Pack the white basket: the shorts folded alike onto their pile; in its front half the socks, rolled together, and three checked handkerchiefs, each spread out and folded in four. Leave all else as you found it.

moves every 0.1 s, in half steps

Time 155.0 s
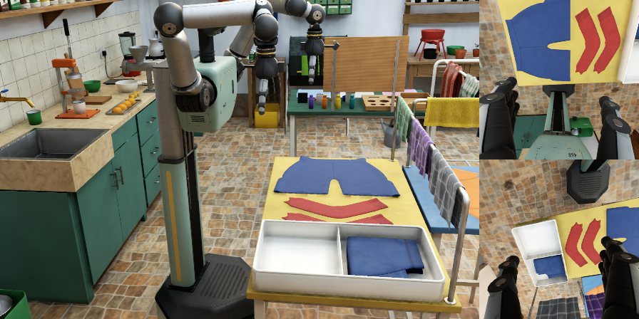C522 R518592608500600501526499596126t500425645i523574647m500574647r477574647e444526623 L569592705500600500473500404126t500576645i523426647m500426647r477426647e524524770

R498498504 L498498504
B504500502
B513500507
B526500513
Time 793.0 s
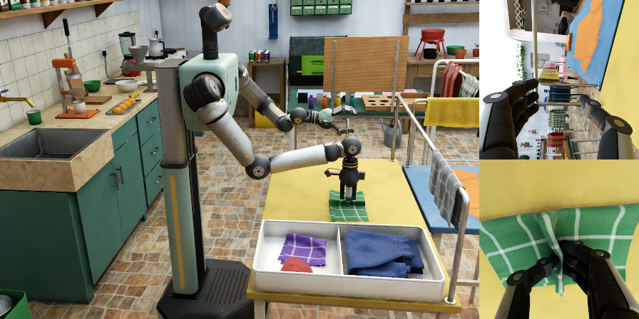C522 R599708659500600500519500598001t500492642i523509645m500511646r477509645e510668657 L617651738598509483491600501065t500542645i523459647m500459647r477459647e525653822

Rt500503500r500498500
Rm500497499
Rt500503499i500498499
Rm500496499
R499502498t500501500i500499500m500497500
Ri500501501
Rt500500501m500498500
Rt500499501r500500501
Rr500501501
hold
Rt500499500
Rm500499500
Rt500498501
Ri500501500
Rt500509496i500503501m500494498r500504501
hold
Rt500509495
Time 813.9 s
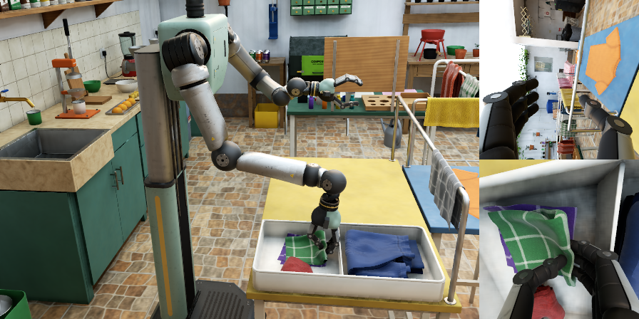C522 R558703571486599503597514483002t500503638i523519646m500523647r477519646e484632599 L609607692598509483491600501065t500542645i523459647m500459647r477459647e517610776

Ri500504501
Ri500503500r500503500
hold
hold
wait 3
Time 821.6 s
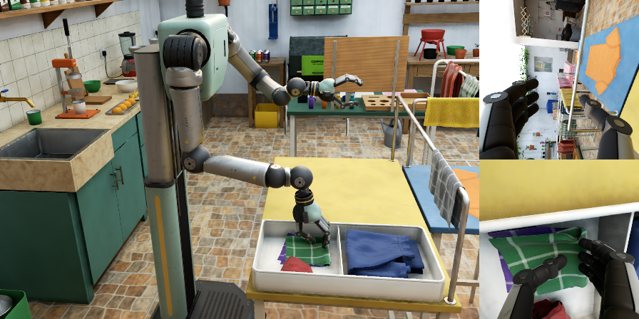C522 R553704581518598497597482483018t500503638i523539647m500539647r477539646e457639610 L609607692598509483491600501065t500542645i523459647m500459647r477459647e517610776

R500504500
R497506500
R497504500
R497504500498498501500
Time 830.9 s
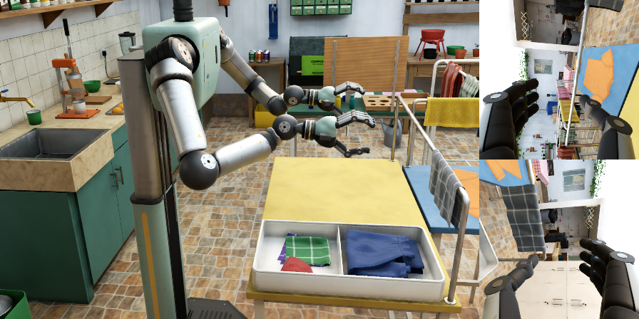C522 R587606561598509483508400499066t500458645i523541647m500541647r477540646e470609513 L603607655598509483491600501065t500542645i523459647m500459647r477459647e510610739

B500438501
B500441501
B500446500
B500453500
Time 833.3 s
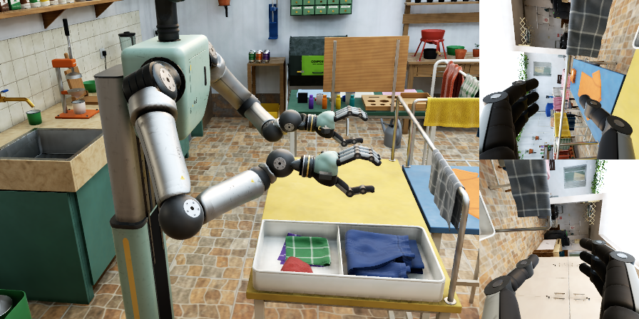C522 R580619524598509484509400499066t500458645i523541647m500541647r477540646e463620475 L596619618598509484491600501065t500542645i523459647m500459647r477459647e503621701

R497536500e503538500 L497536500e502538499
R497538500e503540500 L497536500e502540499
R498538501e503540500 L497536500e502540499
R498538501e501540502 L498540501e500540500
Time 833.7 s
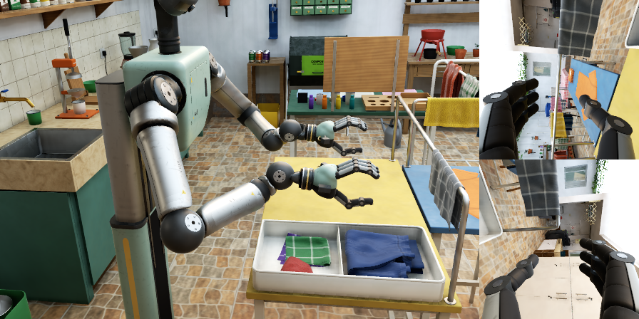C522 R580628523598509484509400499066t500458645i523541647m500541647r477540646e464629475 L596628618598509484491600501065t500542645i523459647m500459647r477459647e503630701

R498536501e501540502 L498538501e500538500
R497536500e502538499 L497536500e502538499
R497538500e502538499 L497536500e502540499
R497536500e503540500 L497536500e502538499
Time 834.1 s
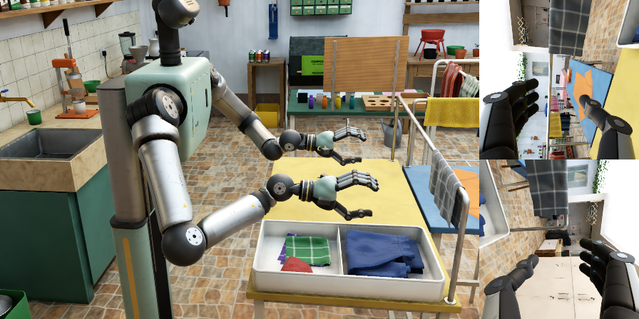C522 R580637523598509484508400499066t500458645i523541647m500541647r477540646e463637475 L596637618598509484491600501065t500542645i523459647m500459647r477459647e503638701

R498538501e501540502 L497538500e503538500
R498536501e503540500 L498538501e500538500
R497534500e503538500 L498536501e500538500
R497536500e502538499 L496536501e502538499
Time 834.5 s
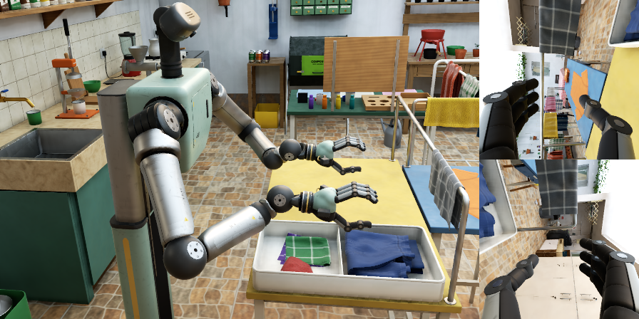C522 R580645523598509484509400499066t500458645i523541647m500541647r477540646e464646475 L596646618598509484491600501065t500542645i523459647m500459647r477459647e503647701

R498532501e503538500 L497530500e503538500
R498522501e504534499 L498520501e506534501
L498510501
hold
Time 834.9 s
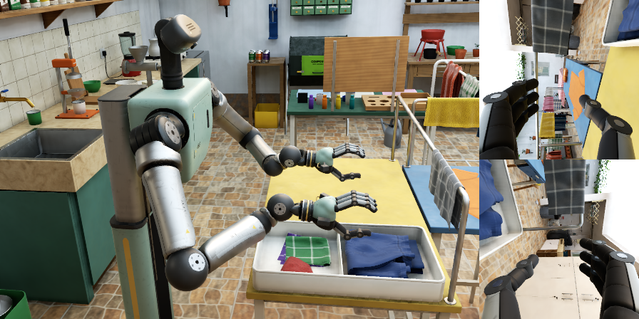C522 R581650523598509484508400499066t500458645i523541647m500541647r477540646e464653475 L596651618598509484491600501065t500542645i523459647m500459647r477459647e503654702

R496498501
R496502501
hold
hold
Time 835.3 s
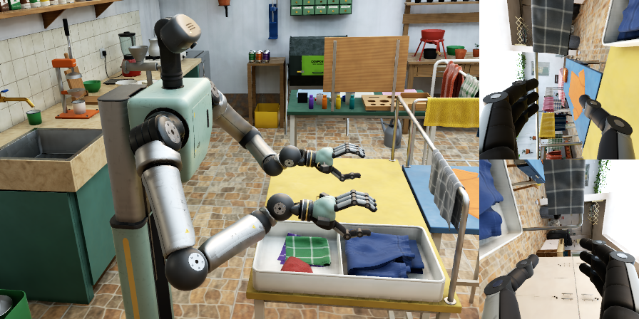C522 R580650523598509484509400499066t500458645i523541647m500541647r477540646e464653475 L596651618598509484491600501065t500542645i523459647m500459647r477459647e503653702

R511502504500500497500 L510500490500500497500
R530504509499500493500 L524504478499500493500
R543506512497500490500 L534506472497500490500
R546506512497500490500 L539506472497500490500
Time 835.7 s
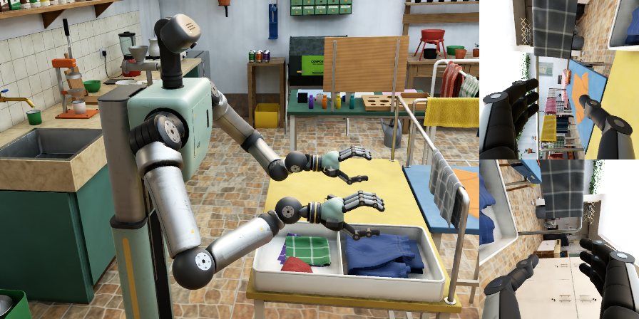C522 R588652525599503483503400500066t500458645i523541647m500541647r477540646e467655478 L602652613599503484497600500065t500542645i523459647m500459647r477459647e505656697

R543504512498500488500 L537504473498500488500
R541504513498500488500 L534504472498502488500
R538506513500500490500 L533506474500502490500
R541506513498500488500e534506527 L534504472498500488500e524504463
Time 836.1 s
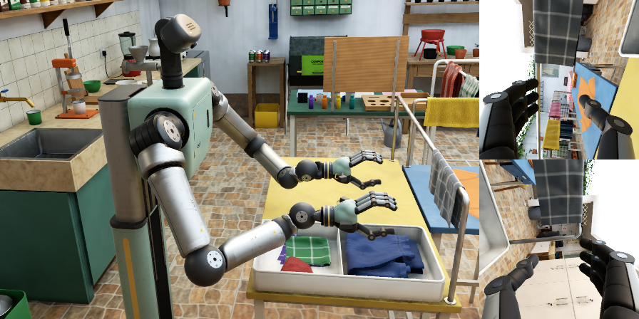C522 R597653528598495483495400501066t500458645i523541647m500541647r477540646e473658485 L611653607598495483505600499065t500542645i523459647m500459647r477459647e509658689

R543506512497500490500 L536504471497500490500
R544506511498500491500 L537504470497500490500
R543504512500500490500 L536506471498500488500
R540504512498500488500 L534504472500500490500
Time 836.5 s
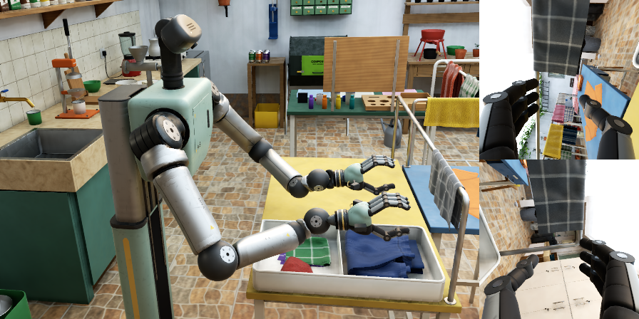C522 R607654530598488483488401502066t500458645i523541647m500541647r477540646e480659492 L619654601598487484512599498065t500542645i523459647m500459647r477459647e513660680

R541504513497500490500 L536504474498502491500
R541506513498500491500 L536504474497502490500
R543506512498500491500 L536506474498500488500
R543504512498500488500 L534504472500500490500
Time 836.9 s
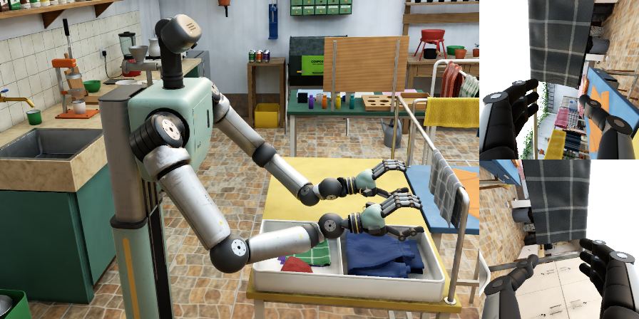C522 R618655533596479483479402504066t500458645i523541647m500541647r477540646e487660501 L628656594596479484521598496065t500542645i523459647m500459647r477459647e517660669

R541504513498500488500 L534504472500500490500
R541504513497500490500 L537504473497500490500
R527504509498500494500e530490535 L523502481498500494500
R510500502 L507500492
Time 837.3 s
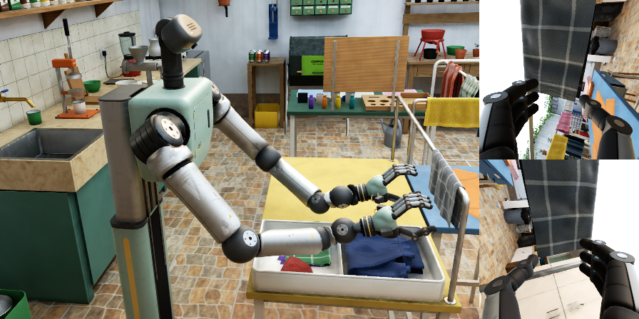C522 R625657536595473484473404505066t500458645i523541647m500541647r477540646e494659510 L635657589595473484527596495065t500542645i523459647m500459647r477459647e520660658

hold
L496496501
hold
hold
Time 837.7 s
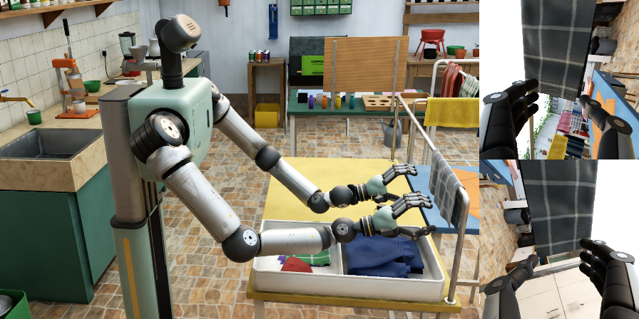C522 R625656535595473484473404505066t500458645i523541647m500541647r477540646e494659510 L635657589595473484527596495065t500542645i523459647m500459647r477459647e520660657

hold
R498500501
hold
hold
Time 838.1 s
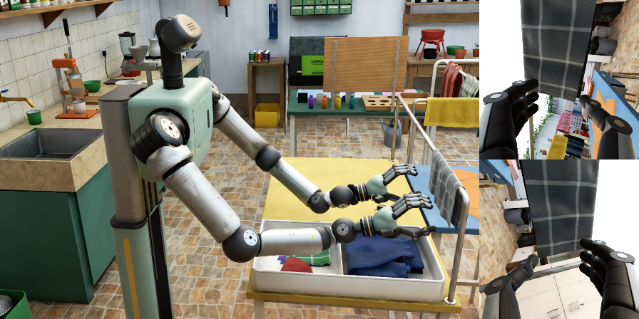C522 R626657536595473484473404505066t500458645i523541647m500541647r477540646e495659510 L635657589595473484527596495065t500542645i523459647m500459647r477459647e520660657

R502498499 L503498500
R509500498 L508500501
R512502498502500499500 L510500500500500497500
R510502497 L508500501
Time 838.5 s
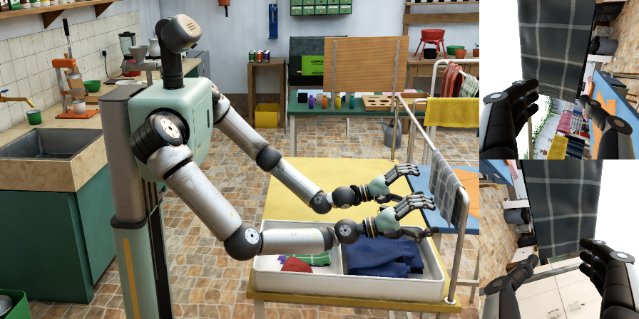C522 R628658535595472483473404504066t500458645i523541647m500541647r477540646e496659512 L637657589595472484528596495065t500542645i523459647m500459647r477459647e520659656

R509498498 L508498501
R509498498 L508498501
R510498500 L510498500e511490488
R512498498 L510498500
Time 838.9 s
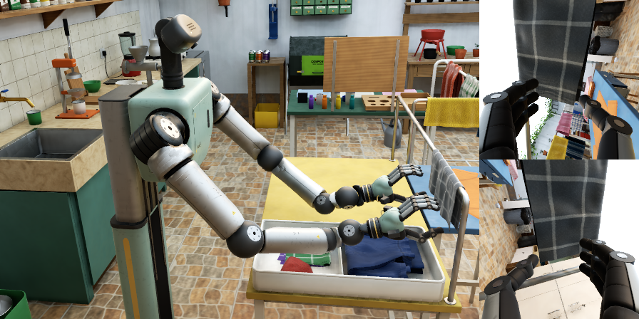C522 R631658535595472483473404504066t500458645i523541647m500541647r477540646e497658514 L639657589595472484528596495065t500542645i523459647m500459647r477459647e522658654

R510498497 L510496500
R509498498 L509498498
R510496500 L509496498
R512496498 L510498500
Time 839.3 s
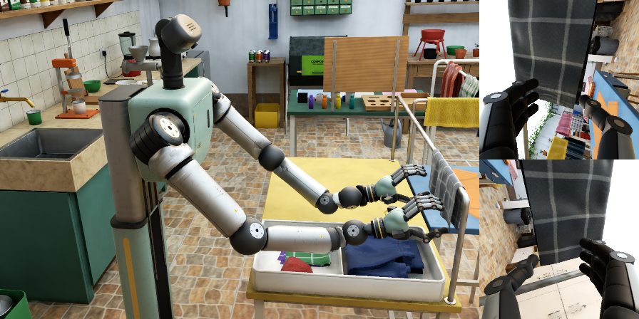C522 R633658534595472484473404504066t500458645i523541647m500541647r477540646e499657516 L642657589595472484528596495065t500542645i523459647m500459647r477459647e523657652

R510498497 L512498498
R509498498 L510496497
R509496498 L507496497
R509494498500500497500 L507496499499500498500
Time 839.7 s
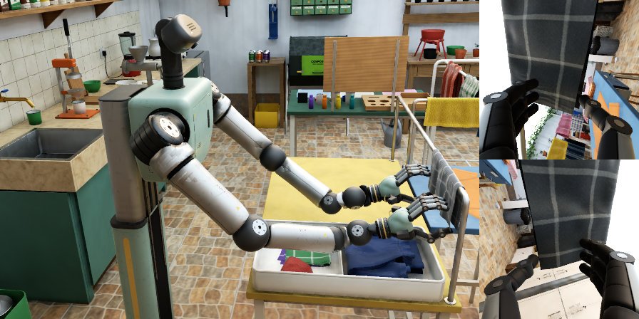C522 R636657534595472483472404504066t500458645i523541647m500541647r477540646e501656518 L645657588595472484528596495065t500542645i523459647m500459647r477459647e524656650

R506494498499500496500 L507492499499500496500
R507490499499500496500 L507490499501500494500
R506486498499500496500 L504488499499500496500
R503486497498500494500 L503486500499500496500
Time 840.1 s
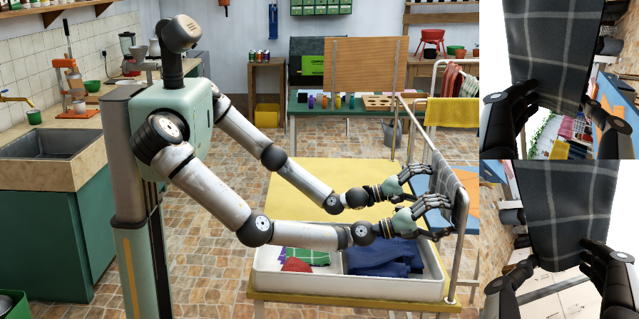C522 R638656533594469484469405505066t500458645i523541647m500541647r477540646e503654521 L647655588594468484531595495065t500542645i523459647m500459647r477459647e525655646

R500486500498500494500 L503486500498500494500
R500486500499500496500 L502486499498500494500
R500490500500500497500 L498490501500500497500
L497496503
